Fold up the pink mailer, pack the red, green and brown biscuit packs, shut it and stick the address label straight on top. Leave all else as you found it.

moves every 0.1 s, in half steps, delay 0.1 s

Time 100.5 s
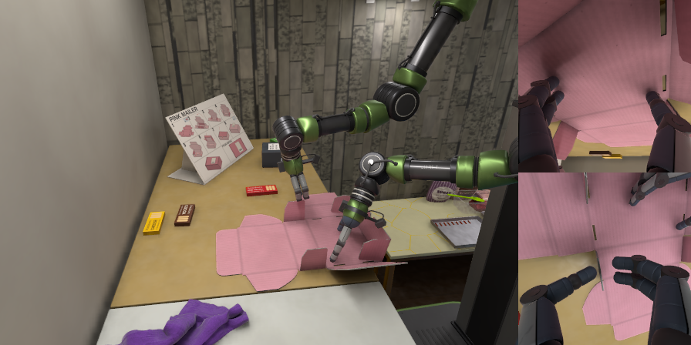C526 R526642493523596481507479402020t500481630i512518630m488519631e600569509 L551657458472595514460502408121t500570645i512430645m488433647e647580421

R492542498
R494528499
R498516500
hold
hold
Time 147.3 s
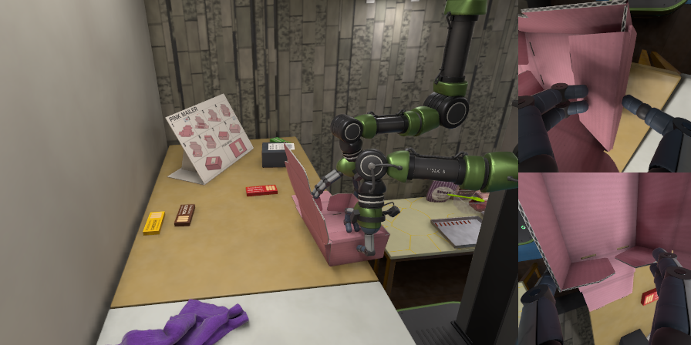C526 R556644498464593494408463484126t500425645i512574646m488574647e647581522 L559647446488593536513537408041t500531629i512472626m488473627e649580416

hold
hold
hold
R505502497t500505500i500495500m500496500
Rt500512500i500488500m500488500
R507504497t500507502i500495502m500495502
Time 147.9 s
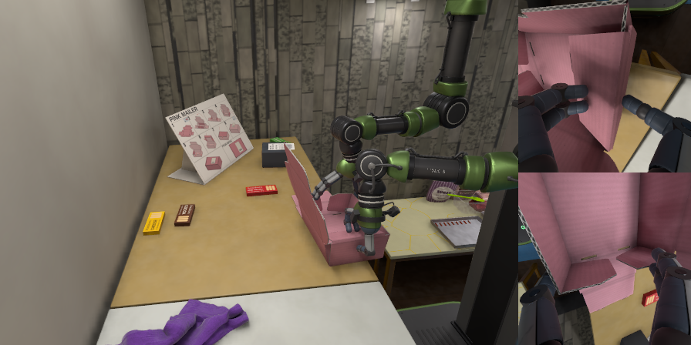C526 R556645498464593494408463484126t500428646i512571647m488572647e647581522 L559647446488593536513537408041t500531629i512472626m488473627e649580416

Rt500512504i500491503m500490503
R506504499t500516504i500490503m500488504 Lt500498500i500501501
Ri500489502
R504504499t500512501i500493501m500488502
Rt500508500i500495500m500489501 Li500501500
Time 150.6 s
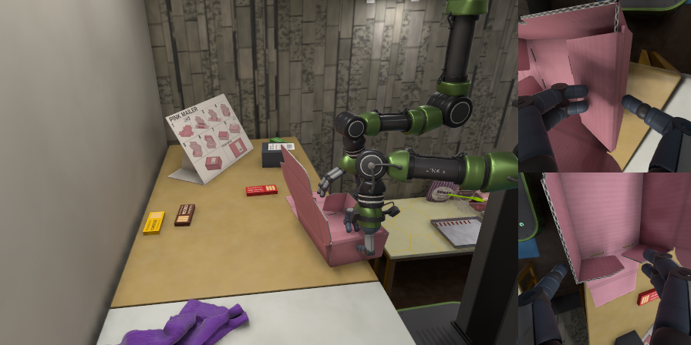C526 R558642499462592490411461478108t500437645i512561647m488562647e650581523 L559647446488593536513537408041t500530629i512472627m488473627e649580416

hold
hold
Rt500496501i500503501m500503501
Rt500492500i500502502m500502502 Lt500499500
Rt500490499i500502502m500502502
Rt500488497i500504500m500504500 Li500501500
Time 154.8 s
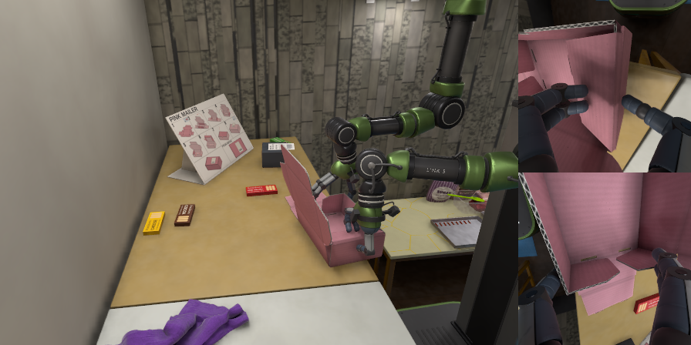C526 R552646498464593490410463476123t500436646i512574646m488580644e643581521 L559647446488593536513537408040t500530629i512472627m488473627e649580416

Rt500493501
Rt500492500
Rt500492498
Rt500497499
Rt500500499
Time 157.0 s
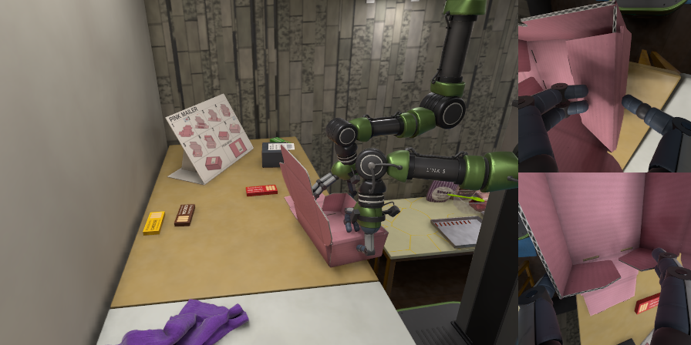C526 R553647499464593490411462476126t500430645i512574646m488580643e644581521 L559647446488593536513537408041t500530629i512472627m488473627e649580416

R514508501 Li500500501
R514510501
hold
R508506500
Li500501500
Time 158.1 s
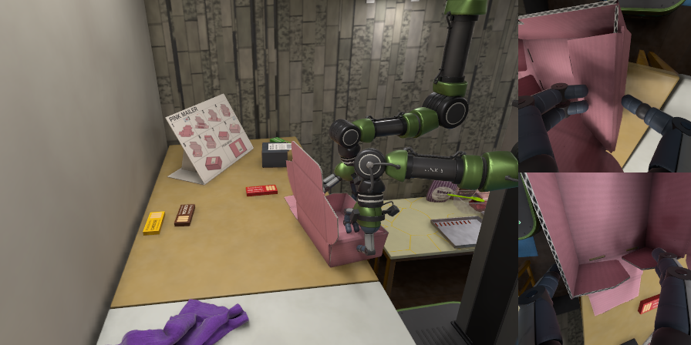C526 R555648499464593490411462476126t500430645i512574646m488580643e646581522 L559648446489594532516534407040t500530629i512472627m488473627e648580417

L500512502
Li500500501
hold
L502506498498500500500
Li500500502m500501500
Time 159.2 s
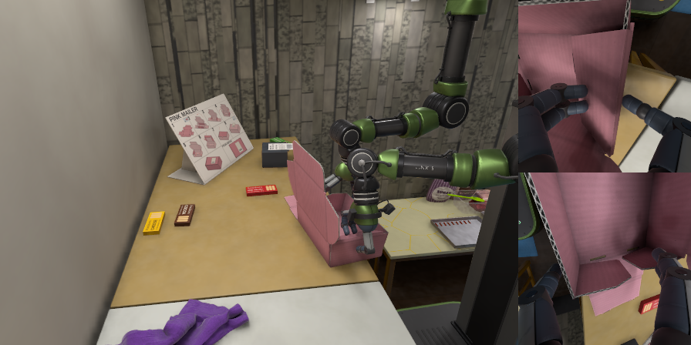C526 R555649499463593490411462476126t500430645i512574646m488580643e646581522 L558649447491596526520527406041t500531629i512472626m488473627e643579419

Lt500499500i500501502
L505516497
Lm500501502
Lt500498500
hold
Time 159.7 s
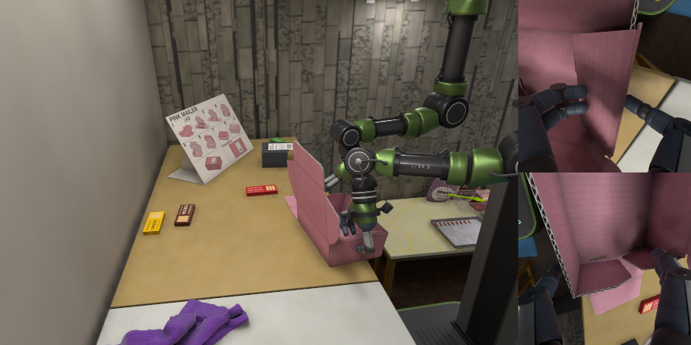C526 R556649499464593490411462476126t500430645i512574646m488580643e646581522 L558650447491597521523522405042t500531629i512471626m488473626e642579420

hold
R502502488501514494500 L505512495m500501503
R504500478502528492500 L505508495i500502503
R504498470502540490500 Lt500498499
R503498466502544490500
R501498465502546490500
R497496465500546490500 Lt500498499m500501502
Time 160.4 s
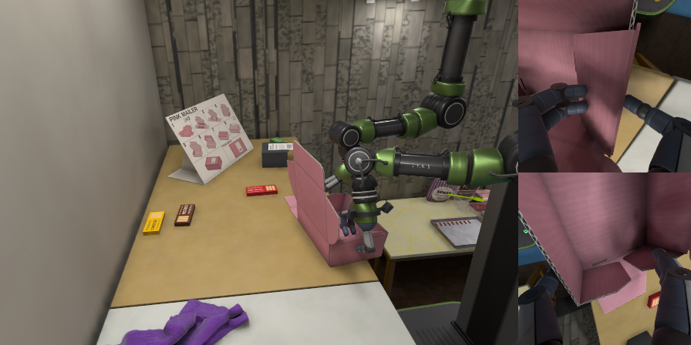C526 R556648496466594497406465492126t500430645i512574646m488580643e644581521 L558650447491597521523522405041t500531629i512471627m488473627e642579420

R497496467498546489500
R494498468498542489500
R497500477500530492500
R497500485499518494500 Lt500498500i500503501
Rt500502501
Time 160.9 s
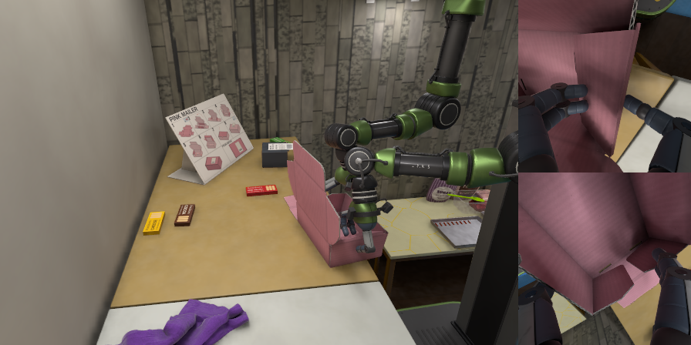C526 R555647491471596506406470518126t500429645i512574646m488580643e638581519 L558650447491597521523522405041t500531629i512471627m488473628e642579420

R499500494t500503501 Li500503500
Rt500504502
Rt500505502 Lm500501500
Rt500505502 L506508499t500497500
L507504497i500503499
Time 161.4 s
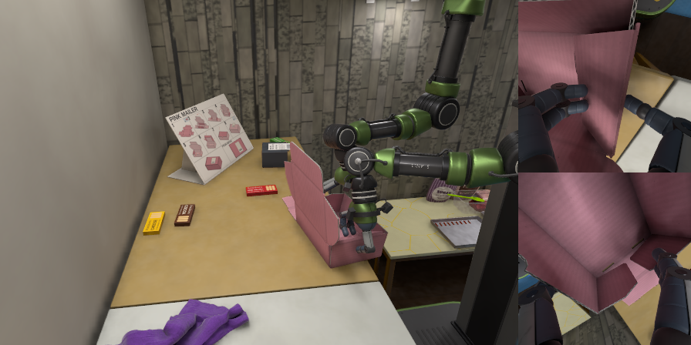C526 R555647490473596507407472523126t500430646i512574646m488578644e638581519 L558650446491598520524522405042t500531629i512471628m488472628e642579420

Rt500498498 L507502497
Rt500495497 L507498497t500496499m500501499
Rt500492496 L504496499
Rt500493497
Rt500497500 Lm500501499
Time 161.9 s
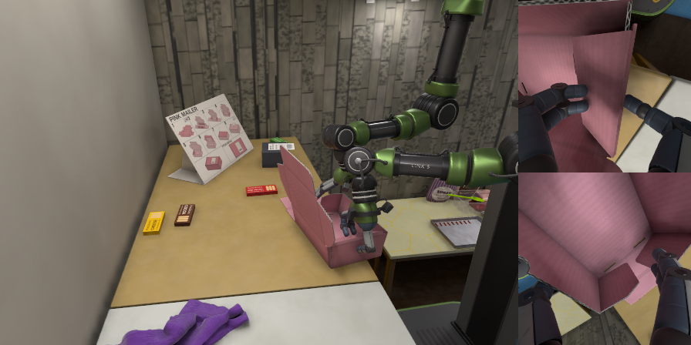C526 R555647489473596507407472523126t500428644i512574646m488575645e637581519 L558649446491598520524521405041t500531630i512471627m488473628e642579420

Rt500503502 Li500503499
Lm500499500
Rt500507503 Li500503498m500499500
Rt500509503
Rt500509503
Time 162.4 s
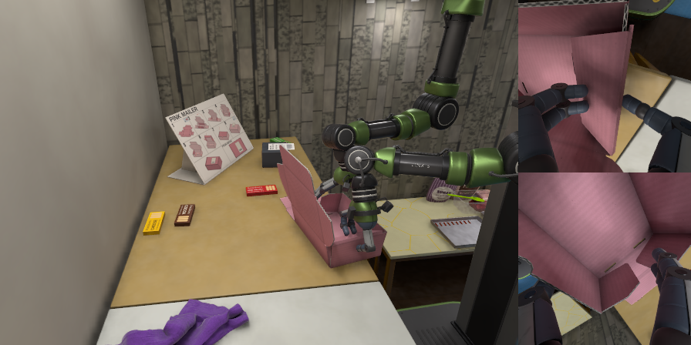C526 R555647489473596507407473524126t500428645i512574646m488575645e637581519 L558649446491598520524521405039t500529629i512472627m488473627e642579420

Rt500507502 Lt500498499i500503499
Rt500502500 Lt500499499
Rt500496498 Li500502500
R504486499496494507500t500494498i500491500m500488501
R512458502492486521500i500487500m500485501 L505500497
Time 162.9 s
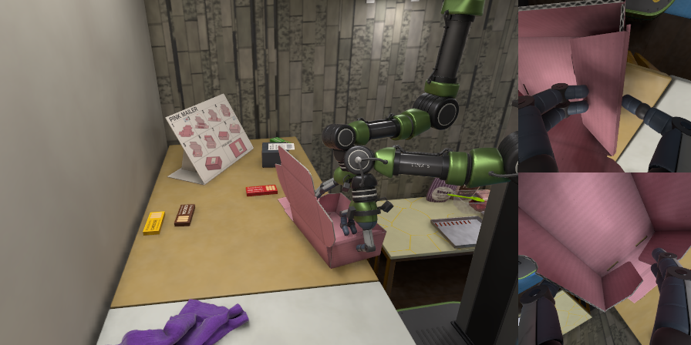C526 R555647489473596507407473524122t500435647i512574646m488575645e637581519 L558649446491598520524521405039t500529629i512473626m488473627e642579420

R517432506490472531500i500488500m500486501 L505498497t500499499
R516416509494458538500i500489500m500487500 L504496499
R510424512505446534500i500488500m500487500
R499448514523440527500i500488500m500488500 Li500501500
R489472514537438520500i500488500m500488497 Lt500499500
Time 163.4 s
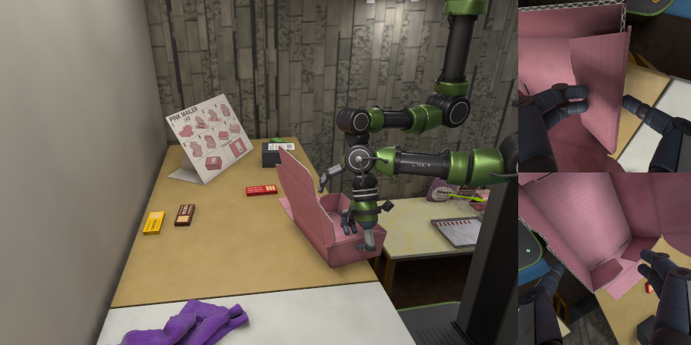C526 R556635491456590496410456506107t500431646i512556647m488554646e649581523 L558648446491598520524521405040t500530628i512473626m488473627e642579420

R483486513545438517500i500488494m500488491
R481490514548436514500i500488490m500487486
R483490515551436510500i500487485m500488487 Lt500499500i500501501
R483490515554438505500i500489489m500489492 Lt500500501
R483490515557440501500i500490493m500496497
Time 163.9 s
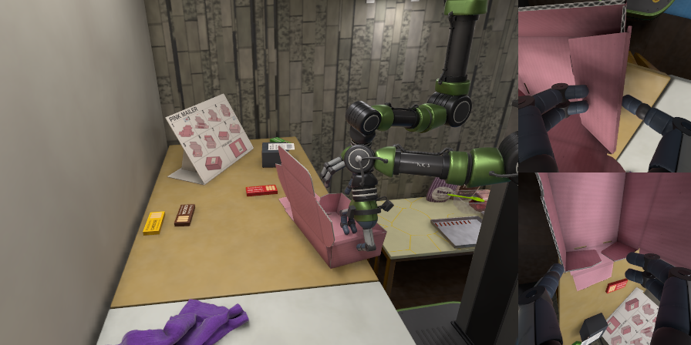C526 R553630494447585498423451459088t500431646i512537640m488535636e650581524 L558648446491598520524521405040t500530629i512473626m488473627e642579420

R481490514557442499500i500497498m500496499
R481490514558444497500i500496499m500497500 Li500500501
R481496512551440500500t500508502i500497499m500496499 Lt500500499
R480504508538436506500t500503500i500498500m500498500 Li500499500
R477514503522428511500t500510499
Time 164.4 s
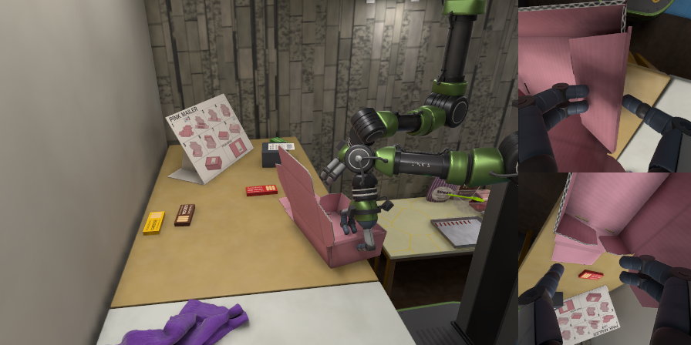C526 R548628498446584508450475417079t500431646i512527631m488527631e647581523 L558648446491598520524521405040t500530630i512473627m488473627e642579420

R475524501510424512500t500509499
R472528496502422513500t500510499
R471532494498422512500t500512500
R469532492495420513500t500512500
R469534492493420513500t500512495
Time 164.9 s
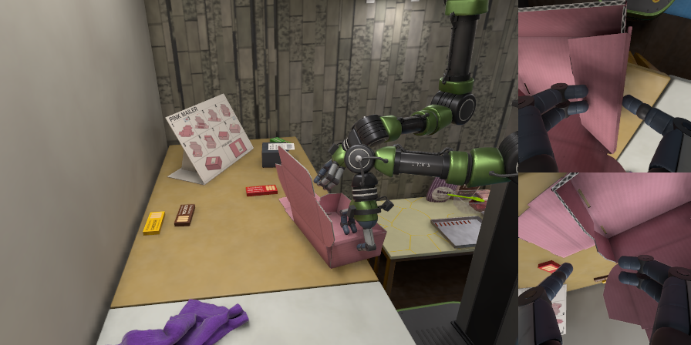C526 R542632498441579486504485401062t500446645i512525631m488525631e655581527 L558648446491598520524521405041t500531629i512472627m488473627e642579420

R475534495493432513500t500512490 Lt500499500
R484534497492454511500t500513485
R492536498492474509500t500512488
R496538497491486506500t500511493
R499540496491490506500t500504500i500495499m500495499
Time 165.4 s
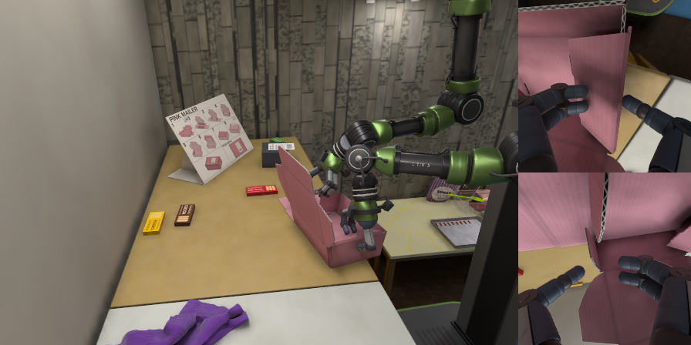C526 R537638496448575459545483412043t500465634i512525631m488525631e660580526 L558648446491598520524521405041t500530629i512472627m488473627e642579420

R499540496491492506500t500511494i500490496m500490496
R501542496493492507500t500503498i500499499m500499499 Lt500500501
R500542498493492505500t500501499i500504501m500504501
R500538498493492505500t500497502
R500532498493492503500
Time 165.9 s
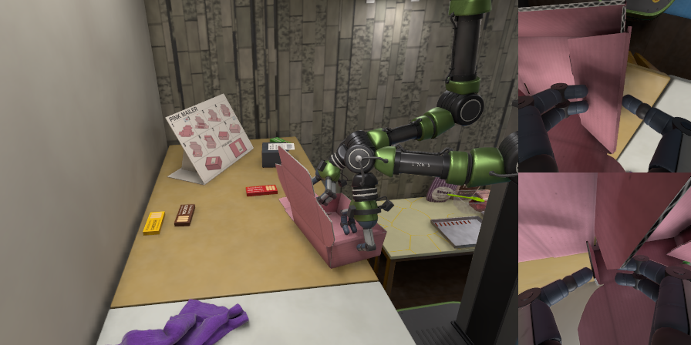C526 R536647496448569450552480417029t500476628i512522629m488522629e659580525 L558648446491598520524521405041t500530630i512472627m488473627e642579420

R500522498
hold
R503506496
Lt500500499
Li500501501
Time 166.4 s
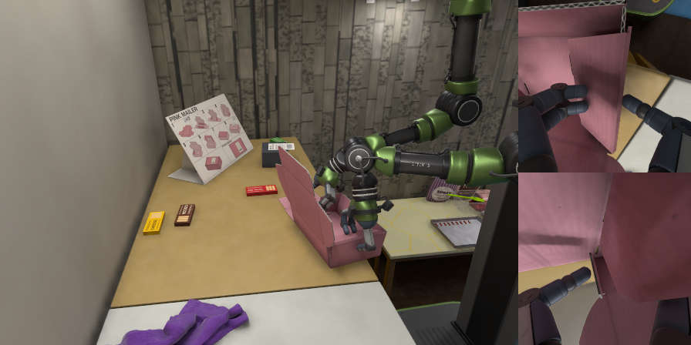C526 R536651496449567446555478420034t500474629i512525630m488525630e657581524 L558648446491598520524521405041t500530630i512472627m488473627e642579420

hold
hold
R503504496
R503508496
R503510496
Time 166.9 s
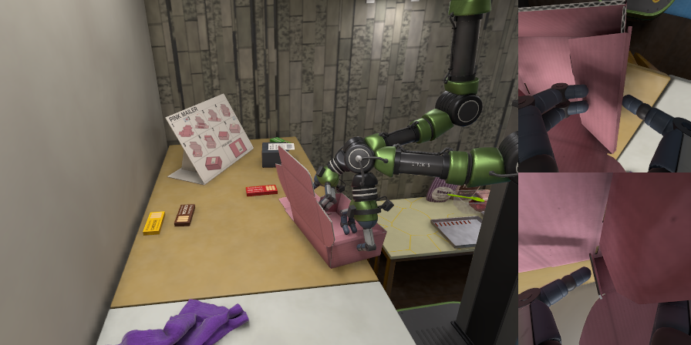C526 R536652496449567446555478420034t500474629i512525630m488525630e657581524 L558648446491598520524521405041t500531629i512472627m488473627e642579420

R503510496
R501510494
R497508493
R493506493
R493506494
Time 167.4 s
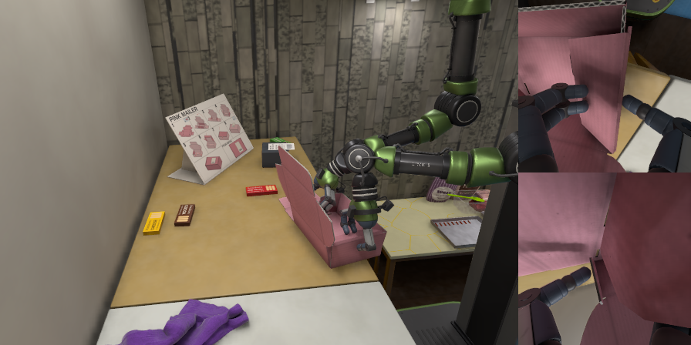C526 R535653495449567446555478420034t500474629i512525630m488525630e656581524 L558648446491598520524521405041t500531629i512472627m488473627e642579420

R493506494
R493506494 Li500501500
Li500500499
hold
hold
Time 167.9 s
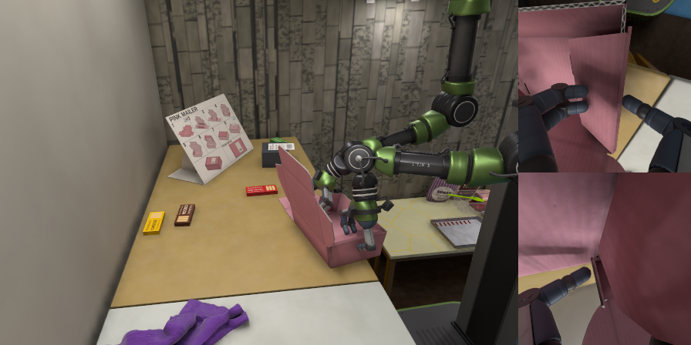C526 R533654495449567446555478420034t500474629i512525630m488525630e654581523 L558648446491598520524521405041t500531629i512472627m488473627e642579420

Li500501500
hold
Li500501501
R500502498499500504500
R498502498498500508500
R496502497496500511500
R495504497495500513500
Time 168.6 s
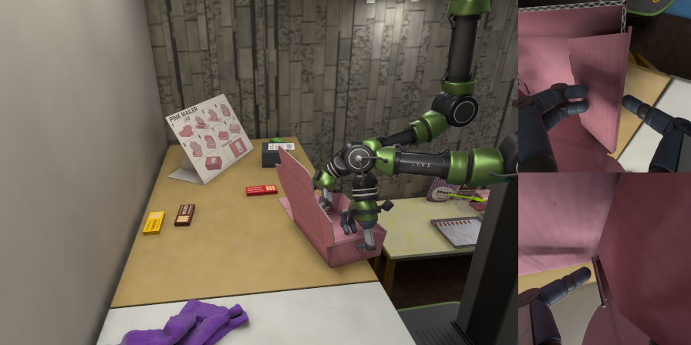C526 R533654495448566446556479420034t500474629i512525630m488525630e654581523 L558648446491598520524521405041t500531629i512472627m488473627e642579420

R495504497495500513500
hold
hold
hold
hold
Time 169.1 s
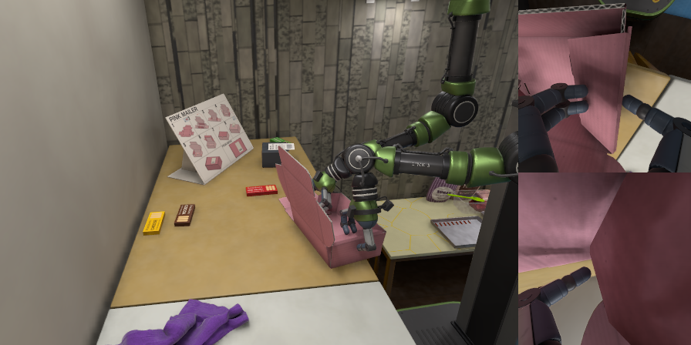C526 R532654495444561444557480420034t500474629i512525630m488525630e654581523 L558648446491598520524521405041t500531629i512472627m488473627e642579420

R503506496
R503508496
R505508497
R505508497
hold
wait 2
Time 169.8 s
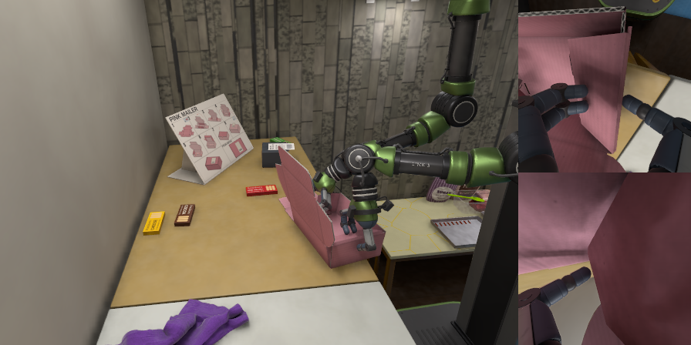C526 R532655495444562445557480420034t500474629i512525630m488525630e654581523 L558648446491598520524521405041t500531629i512472627m488473627e642579420

Li500501500
hold
hold
hold
R499502496
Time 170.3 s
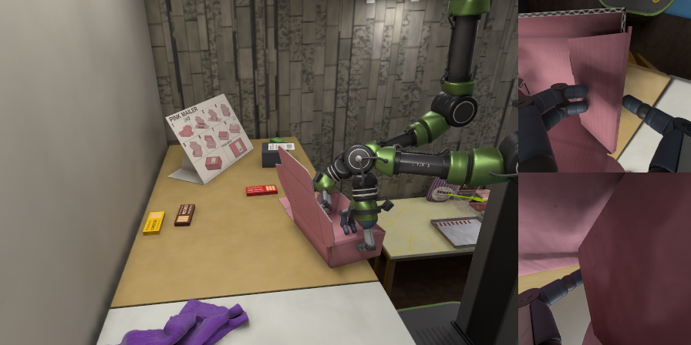C526 R532655495444562445557480420034t500474629i512525630m488525630e654581523 L558648446491598520524521405041t500531629i512472627m488473627e642579420

R495504495499500504500
R489504492
R489506492499500506500
R487506491
R489506492497500505500
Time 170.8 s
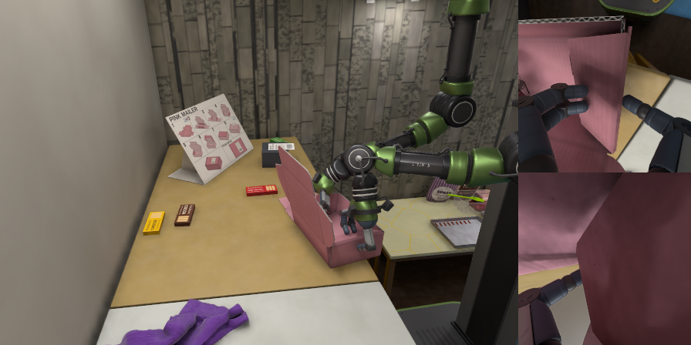C526 R530655494443561445557481420034t500474629i512525630m488525630e652581523 L558648446491598520524521405041t500531629i512472627m488473627e642579420

hold
R499504496
hold
hold
Rt500504500i500496500m500496500 Li500502501
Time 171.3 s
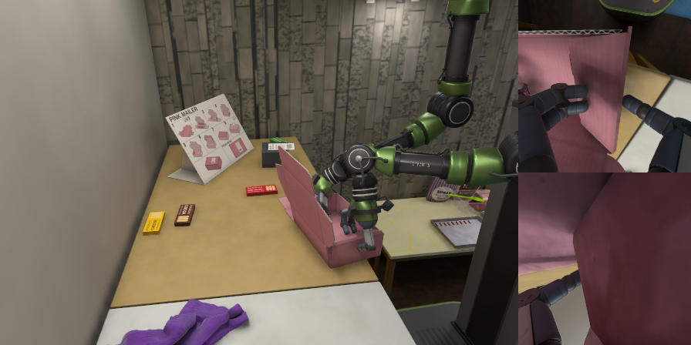C526 R528656494442559444558481421034t500474629i512525630m488525630e650581523 L558648446491598520524521405041t500531629i512472627m488473627e642579420

Ri500495500m500495500
R503502496t500505500
Rt500505500i500495500m500495500
Rt500504500i500495500m500495500 Li500501500
Rt500505500i500495500m500495500
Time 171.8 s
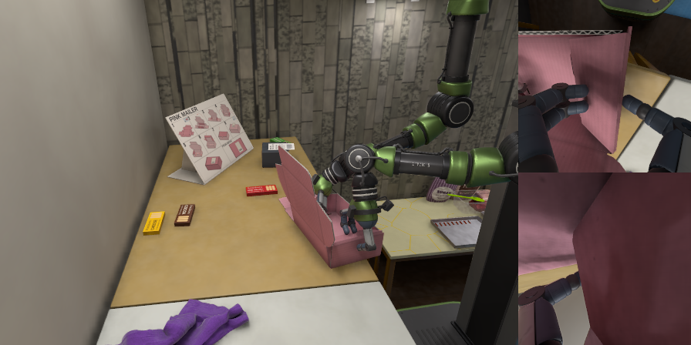C526 R528656494442559444558481420022t500480629i512519630m488519630e650581523 L558648446491598520524521405041t500531629i512472627m488473627e642579420

Rt500504500i500495500m500495500
Rt500504500i500495500m500495500
Rt500504500i500495500m500495500
Rt500504500i500495500m500495500 Li500501499
Rt500505500i500495500m500495500 Lt500499500
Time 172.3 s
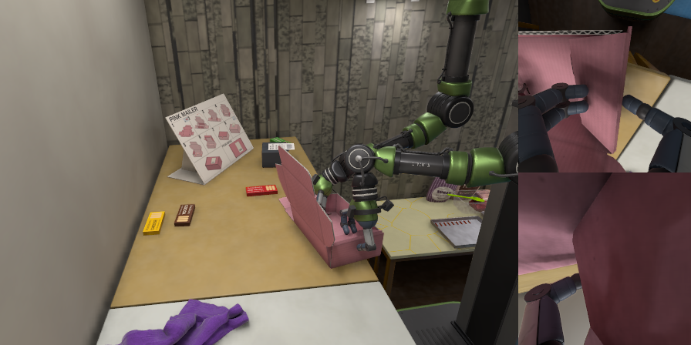C526 R528656493442559444558481421009t500486629i512512630m488512630e650581523 L558648446491598520524521405041t500531629i512472627m488473627e642579420

Rt500505500i500495500m500495500 Lt500499501
Rt500505500i500495500m500495500
Rt500501500i500498500m500498500
Rt500504497i500497498m500497498 Li500501500
Rt500509493i500494495m500494495
Rt500512491i500491494m500491494
Lt500499499
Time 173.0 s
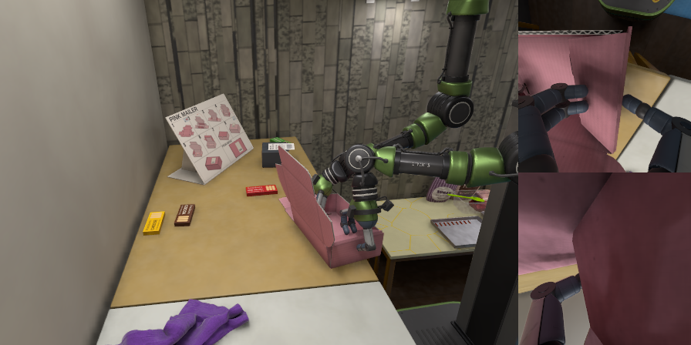C526 R528656493442559444558481420000t500491629i512507630m488507630e650581523 L558648446491598520524521405041t500530630i512472627m488473627e642579420

Rt500511493m500491495
R503502496500498502500 Lt500500499
hold
hold
hold
hold
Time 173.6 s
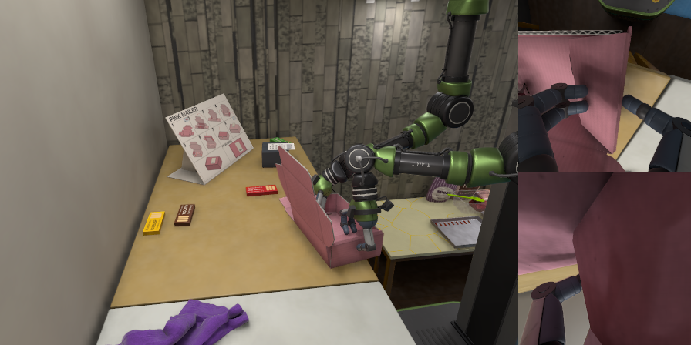C526 R528656493442559444558481421000t500492628i512506630m488506630e650581523 L558648446491598520524521405041t500530629i512472627m488473627e642579420

R504504499500500498500
R508506500501500494500
R510510500504500491500
R510512500504498489500
R511512498
R509510498
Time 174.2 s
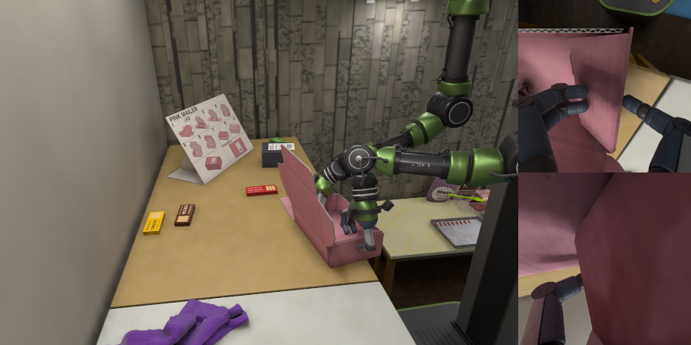C526 R529657494445563445557480420000t500492628i512506630m488506629e650581523 L558648446491598520524521405041t500530629i512472626m488473627e642579420

Lt500499500
hold
hold
R507510497501500496500
R509512498501500494500
R508514500502500492500
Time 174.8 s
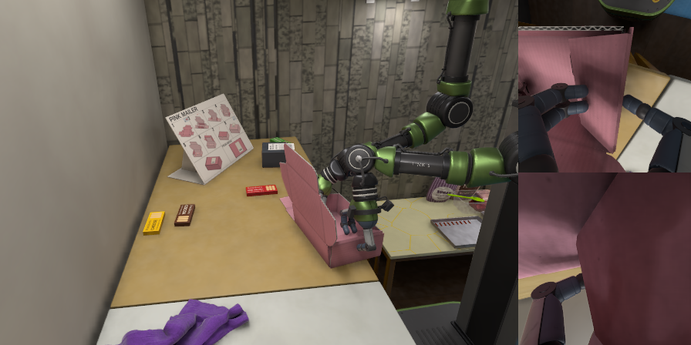C526 R529657494446564445557479420000t500492627i512506630m488507629e650581523 L558648446491598520524521405040t500530629i512472626m488473627e642579420

R508514500504500493500
R508514500t500510495i500491494
hold
R509510498501500496500
hold
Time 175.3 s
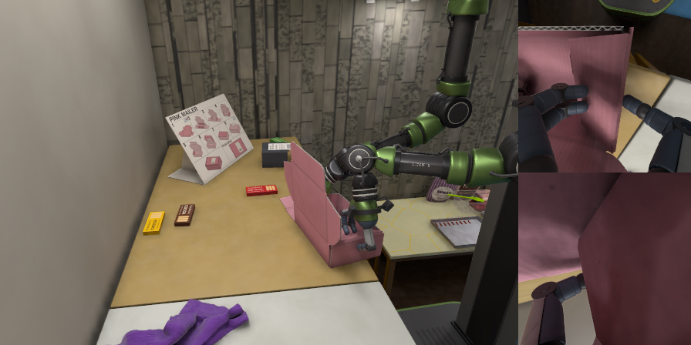C526 R530658494448566446556479420000t500493627i512507630m488507629e649581522 L558648446491598520524521405040t500530629i512472626m488473627e642579420

R507510497
hold
Rt500509495i500490493 L502504498500498500500
L502508498498496500500
L502514498498494500500
L502518500498494500500t500500501i500500501
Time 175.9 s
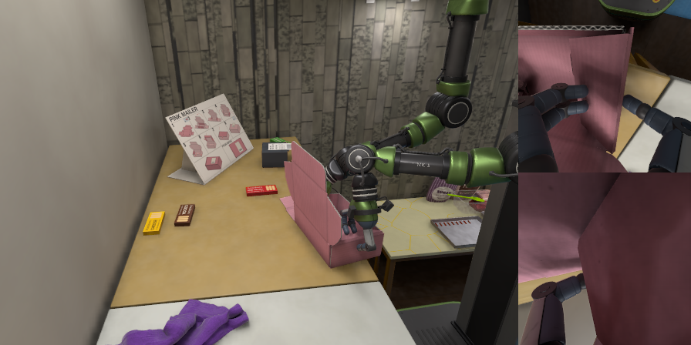C526 R530658494449567446556479420000t500493627i512507630m488507629e649581522 L558648446491598520524521405040t500530629i512472626m488473627e642579420

L502520500498492500500
L502520500498492500500
L502518500498494500500
hold
Lt500499499
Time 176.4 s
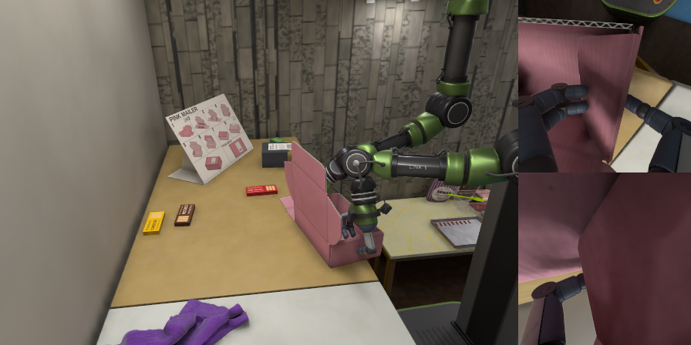C526 R530658494449567446556479420000t500493627i512507630m488507629e649581522 L558651446491598518529520406041t500531630i512472627m488473627e641579421

hold
Ri500489492
hold
L502504498t500497499i500499503m500499503
L503510495498500500500t500489495i500505501m500504501
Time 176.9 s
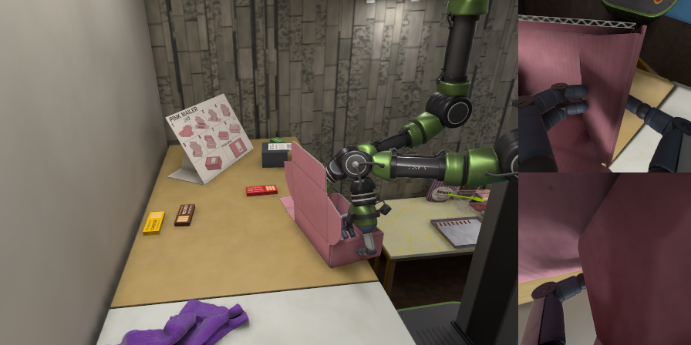C526 R530658494449567446556479420000t500493627i512507630m488507629e649581522 L558652446491598517530519407041t500530629i512472627m488473627e640579421

L504516493t500483492i500510499m500510499
L504522491496498499500t500483491i500513496m500513496
Rt500508496 L504524493t500485494i500513496m500513496
L501526496496500499500t500489497i500511497m500511497
L500526498496500499500t500495502i500506499m500506499
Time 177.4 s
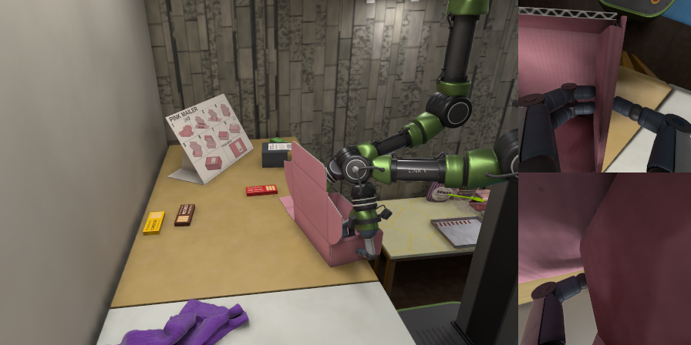C526 R530658494449567446556478420000t500492627i512507630m488507629e649581522 L559656445491598515531517406014t500515622i512483626m488484626e640579421

L500522502t500501506i500501502m500501502
L500518502t500504507i500498503m500498503
Lt500504504i500497502m500497502
Li500497501m500497501
Ri500488491 Lt500499501i500500501m500501501
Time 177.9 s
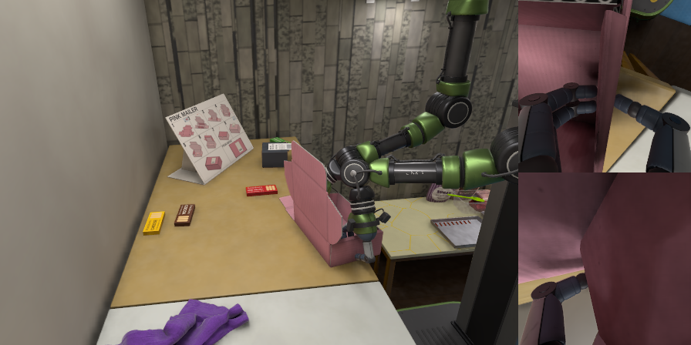C526 R530658494448567446556478420000t500492627i512507630m488507629e649581522 L558658445492599514531516406018t500519629i512483628m488483628e639578422

Lm500501501
Li500500501m500501501
L504502499502500500500t500495498i500503499m500503499
L507502497506500501500t500489494i500508496m500508496
L507502495511500504500t500484489i500512493m500513493
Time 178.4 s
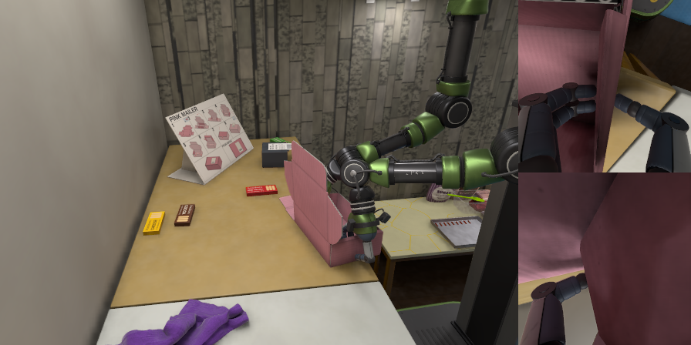C526 R530658494448567446556478420000t500492627i512507630m488507629e649581523 L559658445492599514531516406017t500518629i512483629m488483629e639578422

L505500495517500506500t500485490i500511494
L503498495519500508500t500487493i500511495m500511495
L501496496521500508500t500490497i500509497
L501498496523500509500m500509497
Rt500508497i500488490 L503498496523500509500t500491497i500510495m500510495
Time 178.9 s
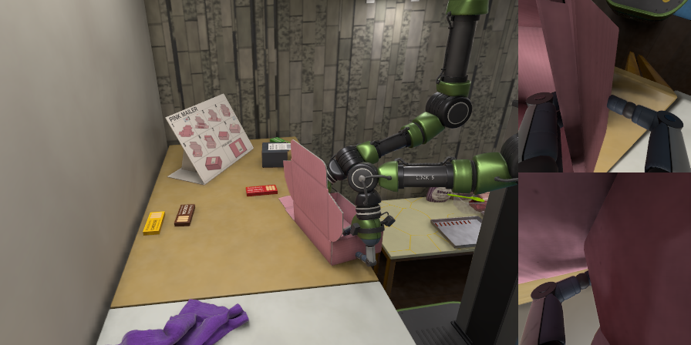C526 R530658494448567446556478420000t500492627i512507630m488506629e649581522 L559658444488596524530526408004t500510625i512489627m488489627e643579419

L503498496523500509500t500490496i500511494m500512494
L503496495523500509500i500512493m500512492
L503496495523502507500
L503496495525502507500
L503498496521502506500t500490496i500513491m500514490
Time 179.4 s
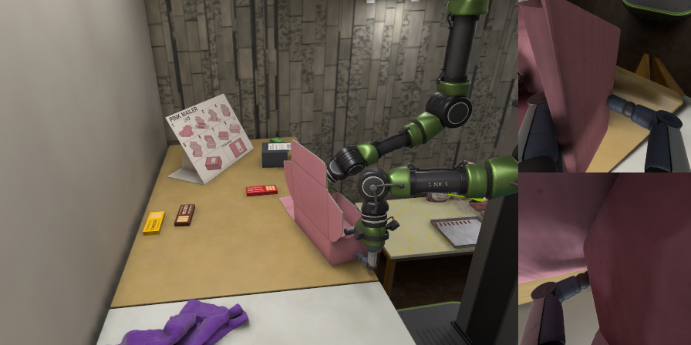C526 R530658494448567446556478420000t500492627i512507630m488506629e649581522 L559658444483591538528542413005t500510626i512488629m488488629e648580416

L503498496
L502498498507500504500
L502498498t500490496i500514489m500515488
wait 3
Ri500488489m500492496 Lt500490497i500514488
L502498498
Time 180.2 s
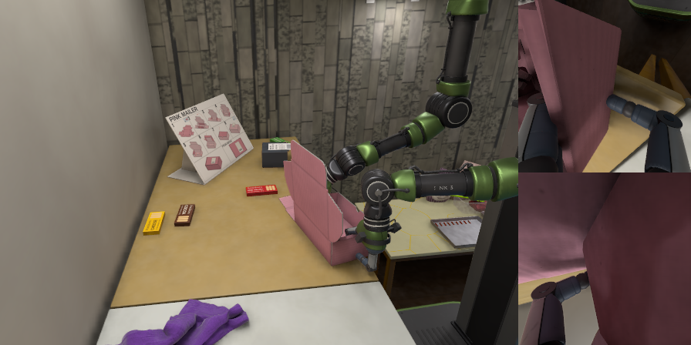C526 R530658494449567446556478420000t500492627i512506630m488506629e649581522 L559657444482588544527548416006t500511627i512488630m488488630e650581415

hold
Lt500491498i500515488m500515487
L502498498
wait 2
R505506497
R507504497 Lt500492499i500515487m500516486
R516504501500506498500 L502498498505506503500
R527504506500512500500 L500498498505512503500
R540504512500520500500 L500498498505520503500
R552506517500524500500 L500498500505526503500
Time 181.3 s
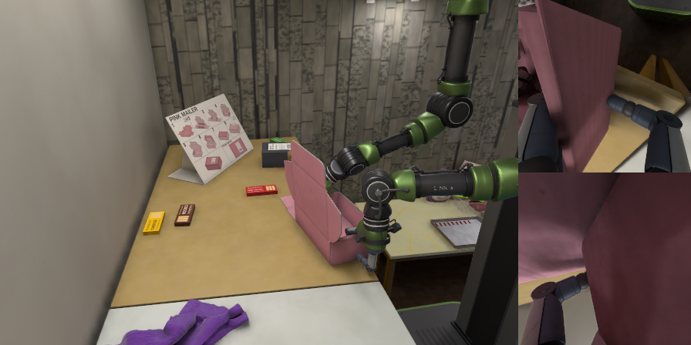C526 R531658495447567447554478419000t500492628i512506630m488506629e651581523 L559657444483588545525548416006t500511627i512488630m488488630e650581415

R551506519500526500500 L500500500505526503500
R546506515500522500500 L500500500504522503500i500515486m500516485
R531504508 L500500500504516501500
hold
hold
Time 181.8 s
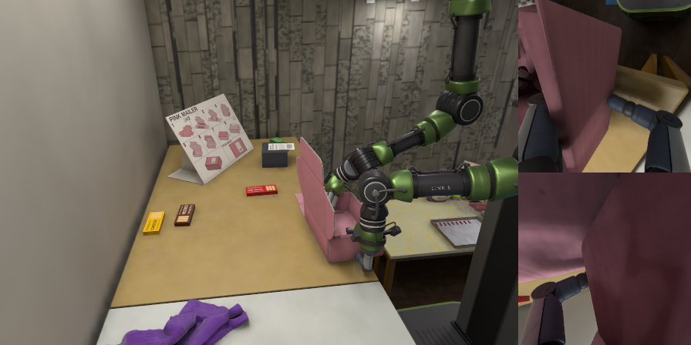C526 R539658498440567455541478412000t500492628i512506630m488506629e659580525 L559657444489588547512548413006t500511627i512488630m488488630e648581415

R507506497500502500500
L504500499505500503500
hold
Rt500507498i500487489
hold
